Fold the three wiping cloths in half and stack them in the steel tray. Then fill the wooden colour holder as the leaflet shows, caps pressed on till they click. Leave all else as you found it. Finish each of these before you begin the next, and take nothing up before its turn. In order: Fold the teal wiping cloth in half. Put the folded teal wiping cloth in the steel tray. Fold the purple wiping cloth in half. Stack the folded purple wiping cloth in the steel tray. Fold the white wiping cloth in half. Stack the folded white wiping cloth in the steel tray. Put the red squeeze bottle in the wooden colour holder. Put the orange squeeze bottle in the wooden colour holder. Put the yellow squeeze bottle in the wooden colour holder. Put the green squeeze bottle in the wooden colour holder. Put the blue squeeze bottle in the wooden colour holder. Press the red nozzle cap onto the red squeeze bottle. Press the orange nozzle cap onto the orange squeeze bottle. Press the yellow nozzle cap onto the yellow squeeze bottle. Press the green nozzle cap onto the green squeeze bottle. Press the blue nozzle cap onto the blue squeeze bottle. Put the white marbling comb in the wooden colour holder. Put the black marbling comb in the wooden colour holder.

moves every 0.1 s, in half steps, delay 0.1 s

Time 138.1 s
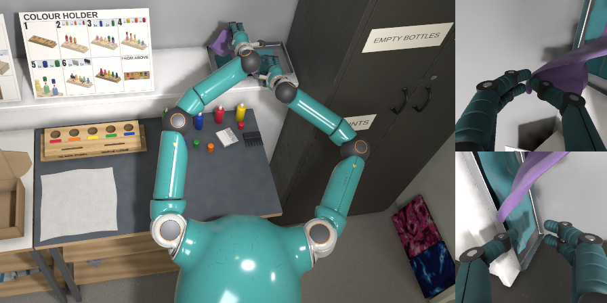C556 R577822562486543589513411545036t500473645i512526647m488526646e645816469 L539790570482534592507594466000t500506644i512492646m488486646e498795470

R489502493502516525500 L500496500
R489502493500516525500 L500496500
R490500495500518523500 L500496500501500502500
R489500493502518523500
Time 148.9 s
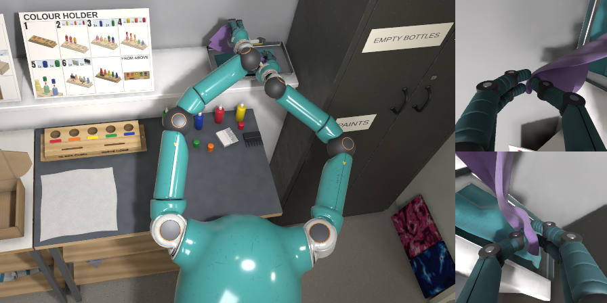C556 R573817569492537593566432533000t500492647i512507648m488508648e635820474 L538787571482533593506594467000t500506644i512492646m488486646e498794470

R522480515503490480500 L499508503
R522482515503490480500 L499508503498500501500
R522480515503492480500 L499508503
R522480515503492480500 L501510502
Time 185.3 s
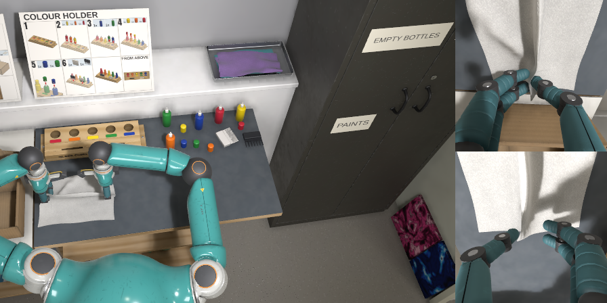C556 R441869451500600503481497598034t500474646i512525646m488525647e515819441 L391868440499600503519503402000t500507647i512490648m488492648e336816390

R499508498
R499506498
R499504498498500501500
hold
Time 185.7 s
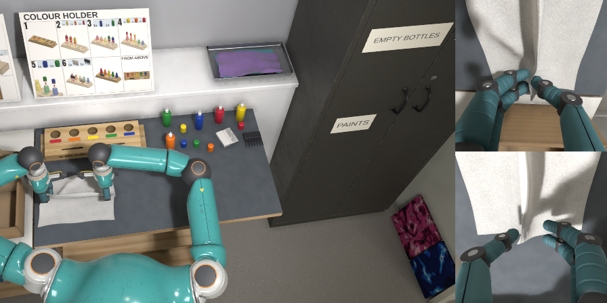C556 R441871451500600503481497598034t500474646i512525646m488525647e515820441 L391868440499600503519503402000t500507647i512490648m488492648e336816390

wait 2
R499500498i500501500m500501500
Rt500498500i500503500m500503500
R500502494
R501504491t500497500i500503500m500503500
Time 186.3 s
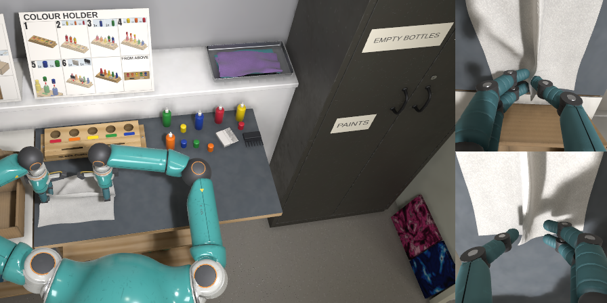C556 R441871450499600502481498598036t500473646i512526646m488526647e515820441 L391868440499600503519503402000t500507647i512490648m488492648e336816390

R500506494
R501508496
R501510497t500499500
R500510500
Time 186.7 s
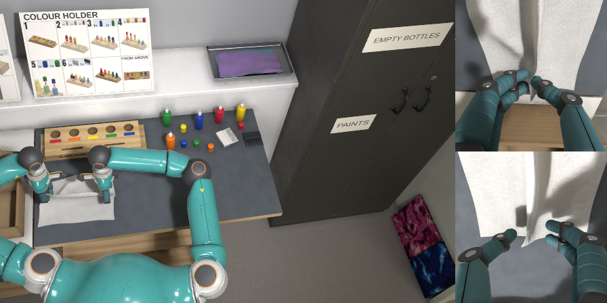C556 R441872449500600502481498598041t500471646i512529646m488528647e515821441 L391868440499600503519503402000t500507647i512490648m488492648e336816390

R498510501
R498508501
R501506502
R501504502
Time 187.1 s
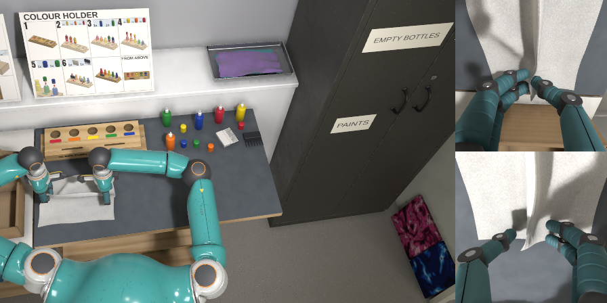C556 R441874449499600502481498598042t500470646i512529646m488528647e515822442 L391868440499600503519503402000t500507647i512490648m488492648e336816390

hold
hold
Rt500505500i500496500m500495500
Ri500495500m500494500
Rt500505500
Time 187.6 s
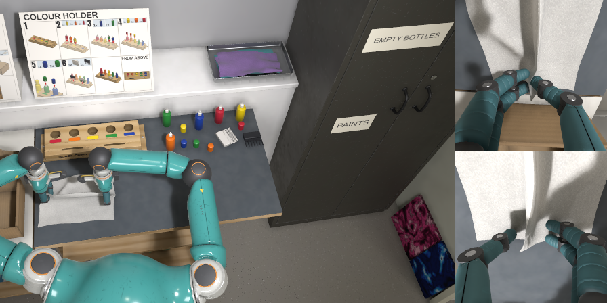C556 R441875449499600502481498598040t500471646i512528646m488528647e515822442 L391868440499600503519503402000t500507647i512490648m488492648e336816390

Rt500505500i500495500m500494500
Rt500505500i500495500m500494500
Rt500505500i500495500m500494500
Rt500505500i500495500m500494500
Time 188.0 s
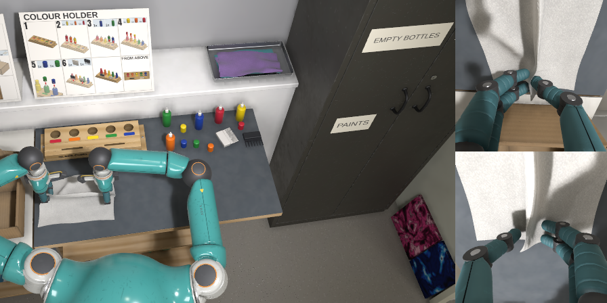C556 R441875449499600502481498598027t500478646i512522646m488520647e515822442 L391868440499600503519503402000t500507647i512490648m488492648e336816390

Rt500505500i500495500m500494500
Rt500505500i500495500m500494500
Rt500505500i500495500m500494500
Rt500505500i500495500m500494500
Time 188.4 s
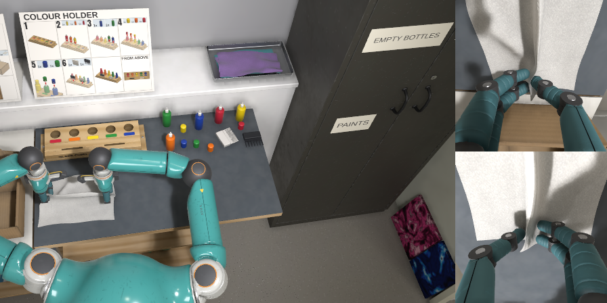C556 R441875449499600502481498598014t500484646i512516646m488513647e515822442 L391868440499600503519503402000t500507647i512490648m488492648e336816390

Rt500505500i500495500m500494500
Rt500505500i500495500m500494500
Rt500505500i500495500m500494499
Rt500505500i500495500m500493499
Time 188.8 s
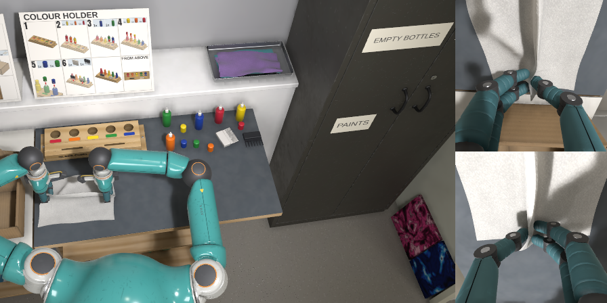C556 R441875449499600502481498598002t500490646i512511647m488507647e515822442 L391868440499600503519503402000t500507647i512490648m488492648e336816390

Rt500506500i500495500
Rt500502499i500494499
Ri500493499m500496498
Ri500492499
Rt500506498i500497499m500494498
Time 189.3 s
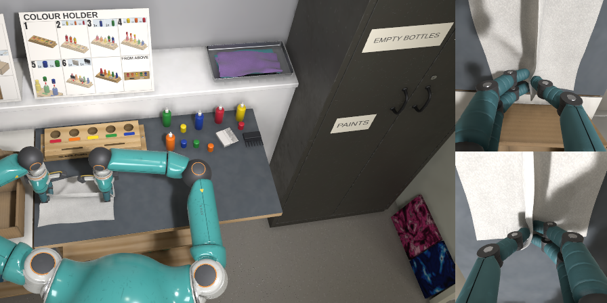C556 R441875449499600502481498598000t500490647i512507648m488505648e515822442 L391868440499600503519503402000t500507647i512490648m488492648e336816390

Rt500510496i500495497m500492497
Rt500511496
hold
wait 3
R500490500 L499496498
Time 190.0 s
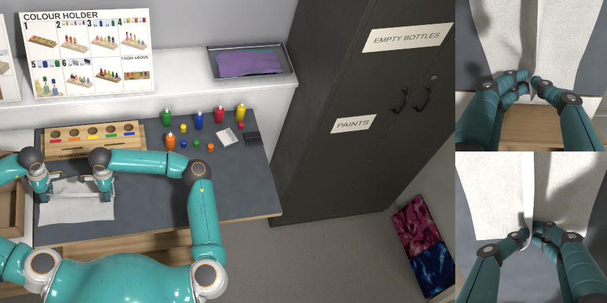C556 R441875449499600502481498598000t500490647i512507648m488505648e515822442 L391868440499600503519503402000t500507647i512490648m488492648e336816390

R500478500 L499492498
R498474501 L500490500
R499476503 L500490500
R501476502 L500492500
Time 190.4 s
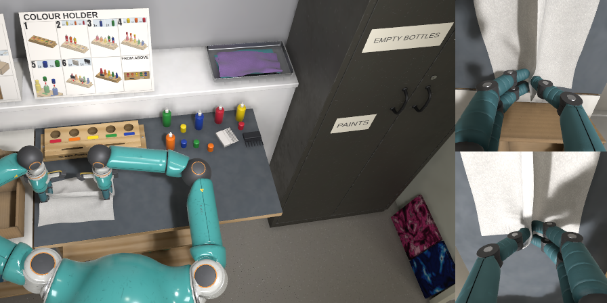C556 R441871449499600502481498598000t500491647i512507648m488505648e515821441 L391866440499600503519503402000t500507647i512490648m488492648e336816390

R500474500 L500492500
R498474501 L500490500
R498476501e498478494 L500492500
R500486500e501482496 L500496500
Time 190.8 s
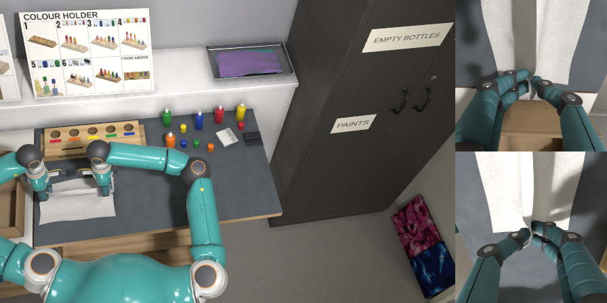C556 R441865449499600502481498598000t500491647i512507648m488505648e514818441 L391864440499600503519503402000t500507647i512490648m488492648e336815390

Re497494499
R500500500
hold
R500498500 L500498500
R500490500 L500490500
R501480502502500499500 L500480500
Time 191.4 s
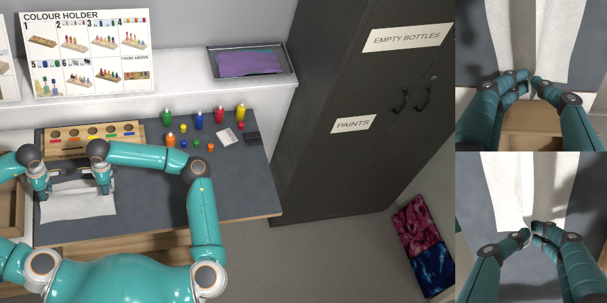C556 R441864449499600502481498598000t500491647i512507648m488505648e514816440 L391864440499600503519503402000t500507647i512490648m488492648e336815390

R501468502 L500468500502500499500
R500456500 L500456500
R500448500503500501500 L500446500
R501440502 L502440499503500501500
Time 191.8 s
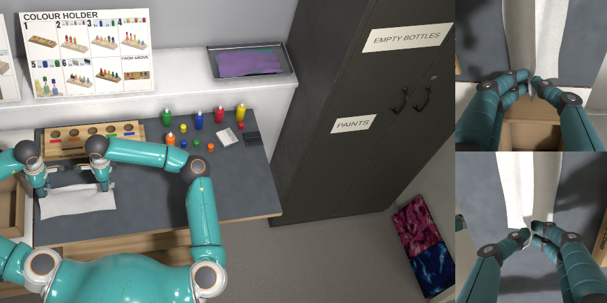C556 R441857450500600503481497598000t500491647i512507648m488505648e513812439 L391857440499600504519504402000t500507647i512490648m488492648e337815391

R503440503504500501500 L503440503505500502500e510484511
R508442506506500500500 L506442506505500502500
R513442512509500501500 L512442511509500501500
R517444517511500502500 L519446517511500502500
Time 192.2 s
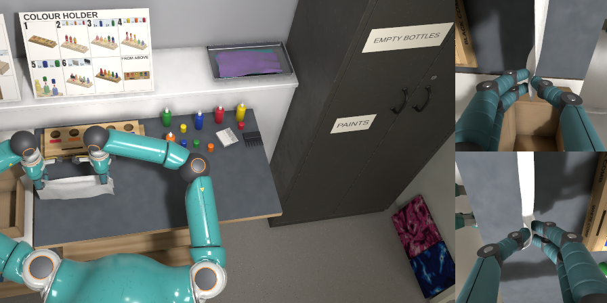C556 R441844450499600506481494598000t500491647i512507648m488505648e513806437 L391844441499600507519507402000t500507647i512490648m488492648e339812394

R522448522516500503500 L522448520514500504500
R525450523518500502500e528468488 L525450523517500505500
R528450524518500504500e530466488 L528450524518500504500
R526450525518500504500 L528450524518500504500
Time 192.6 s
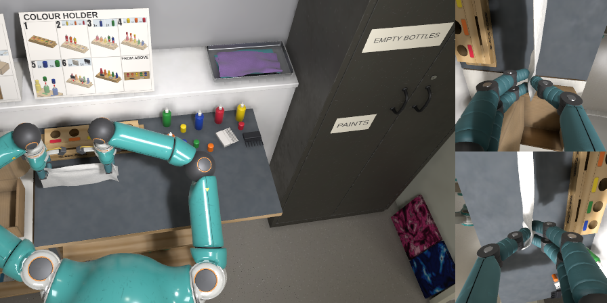C556 R446832455497598517481483597000t500491647i512507648m488505648e517799434 L396832445496598517519517403000t500507647i512490648m488492648e343808400

R526452525516500503500 L528452524518500504500
R526454525516500503500 L528456526518500502500
R529460528518500502500 L531460527516500503500
R532466531516500503500 L531464529516500503500
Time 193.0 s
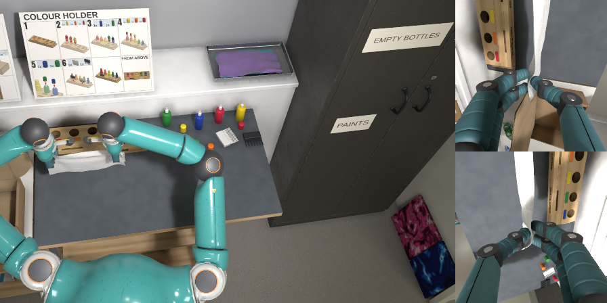C556 R452821461494595530482470594000t500491647i512507648m488505648e523794432 L402821451494595530518531407000t500507647i512490648m488492648e349804407

R535470534516500503500 L535470534516500503500
R536474536516500503500 L538476535514500504500e532480525
R539480539514500504500 L540482537514500504500
R540486541514500504500 L542486540516500503500
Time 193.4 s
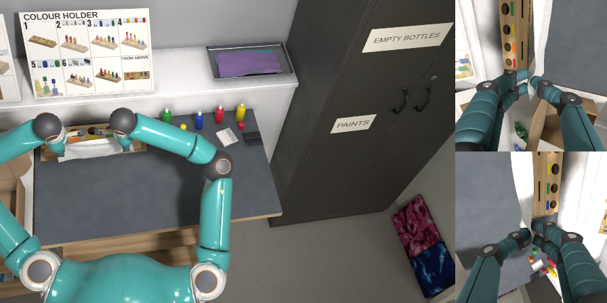C556 R459814469492591541483458589000t500491647i512507648m488505648e530792431 L409814459492591540518541411000t500507647i512490648m488492648e356800413

R542490542513498502500 L542490542514500504500
R543490544513498502500 L542490542513500502500
R543488544514500504500 L544488542513500502500
R542488542514500504500 L544488542514500504500
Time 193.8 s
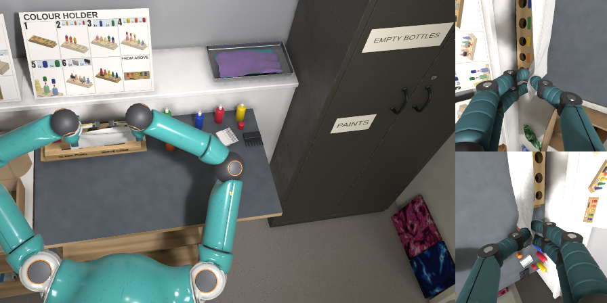C556 R469811478490586550483449584000t500491647i512507648m488505648e539794431 L418811468490586550517551415000t500507647i512490648m488492648e364798419

R540488543511500502500e535504492 L544490542514500504500
R541488545511500502500 L542490542515500501500
R543488544513500502500 L542490542515500501500t500491496
R542490542514500504500 L542488542514500504500
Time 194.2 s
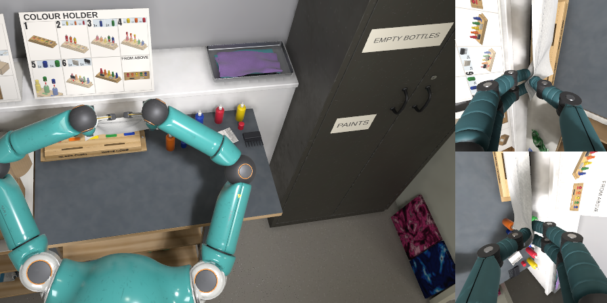C556 R478808488488581558484441579000t500491647i512507648m488505648e546795430 L428809478488581558516559421000t500506647i512491647m488492648e373796425

R542488542514500504500 L544488542514500504500
R543488544514500504500 L544490542513500502500
R542490542513500502500 L542490540513500502500
R543490544513500502500 L542490542514500504500e539492510
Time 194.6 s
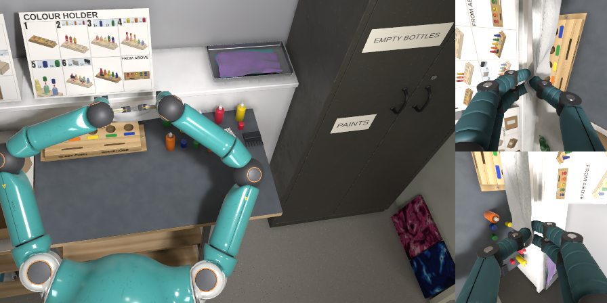C556 R487806498486574566485433573000t500491647i512507648m488505648e553798429 L438806487486574566515567427000t500506647i512491647m488492648e383795429

R543488544514500504500 L542490542514500504500e541490507
R542488542514500504500 L542488540515500501500
R539490537513500502500 L538490535513500502500
R531492534511500502500 L532492531511500502500
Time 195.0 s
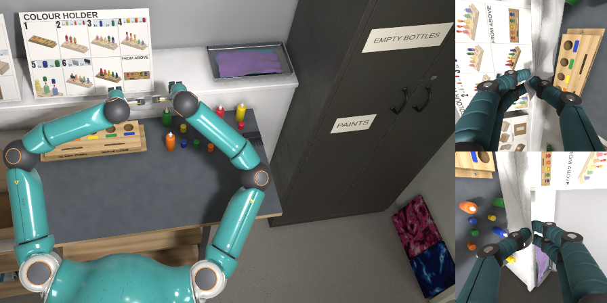C556 R497803508485567573487425565000t500491647i512507648m488505648e559801428 L447803497484567573514574435000t500506647i512491647m488492648e392793431

R524492526507500502500 L526494525509502501500
R517496517504500501500 L517496517506502500500
R507498508 L507498508
hold
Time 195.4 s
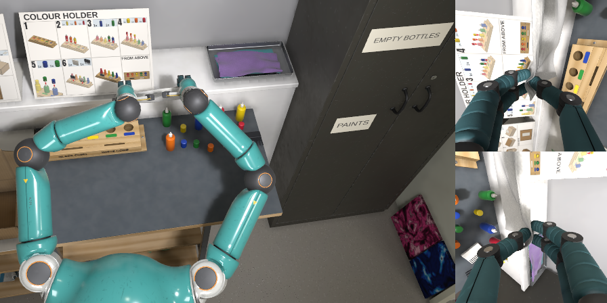C556 R502802513484562577487422561000t500491647i512507648m488505648e561803428 L453802503484562577513579439000t500506647i512491647m488492648e398793433

hold
hold
hold
hold
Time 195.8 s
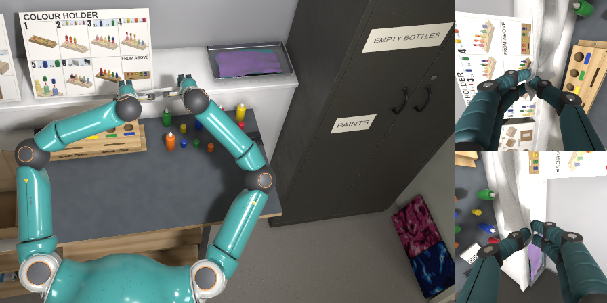C556 R503802514485562577487421561000t500491647i512507648m488505648e561803428 L453802503484562577513579440000t500506647i512491647m488492648e399793433

hold
hold
hold
hold
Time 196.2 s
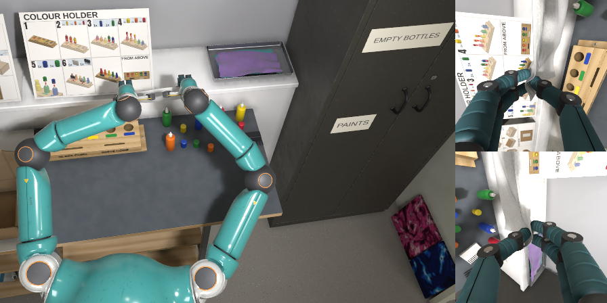C556 R503802514485562577487421561000t500491647i512507648m488505648e561803428 L453802503484562577513579440000t500506647i512491647m488492648e399793433

hold
B501498500
B502495500
R503500501 B503492500
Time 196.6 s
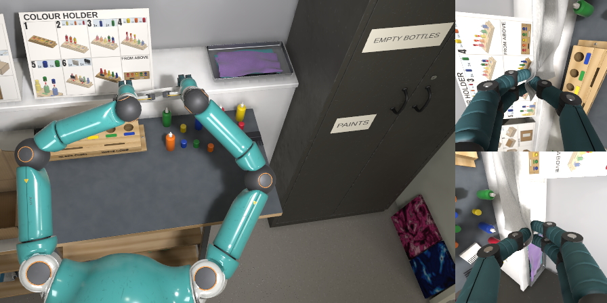C556 R503802514485562577487421561000t500491647i512507648m488505648e562803428 L453802503484562577513579440000t500506647i512491647m488492648e399793433

B505489500
B506485499
B507481499
B509478500
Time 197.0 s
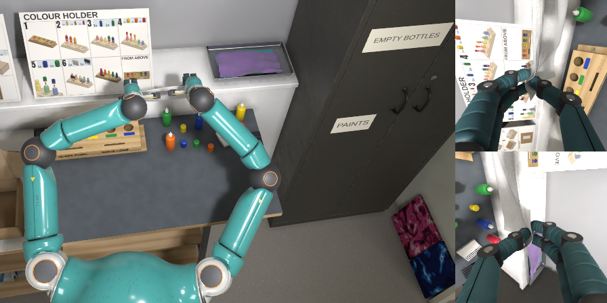C556 R508802516485562577487421561000t500491647i512507648m488505648e567803430 L458802505484562577513579440000t500506647i512491647m488492648e404793435

B510475500
B511473499
B512470499
B513468499
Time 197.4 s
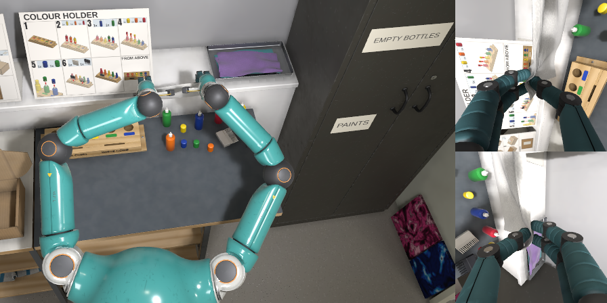C556 R519802520485562577487421561000t500491647i512507648m488505648e578803434 L469802509485562577513579440000t500506647i512491647m488492648e415793439

B514466500
B514465500
B515464499
B515462499
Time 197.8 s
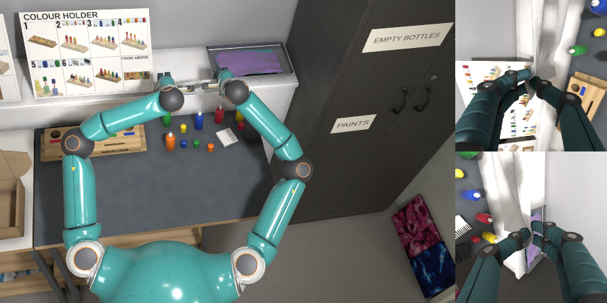C556 R534802525485562577488421561000t500491647i512507648m488505648e593803439 L484802515485562577512579440000t500506647i512491647m488492648e430793445

B515462499
B516462499
B516462499
B515462499
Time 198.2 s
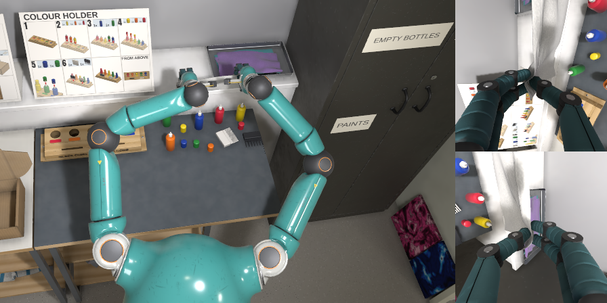C556 R552802532485562577488421561000t500491647i512507648m488505648e610803445 L502802521485562577512579440000t500506647i512491647m488492648e447793451

B515463499
B514464500
B513467500
B513468499
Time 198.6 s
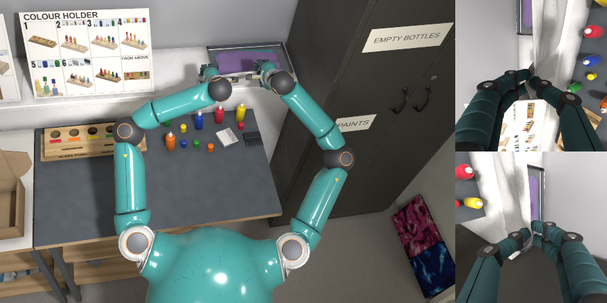C556 R569802538485562577488421561000t500491647i512507648m488505648e627803451 L519802528485562577512579440000t500506647i512491647m488492648e464793458

B513470499
B512472499
B510475500
B509478500
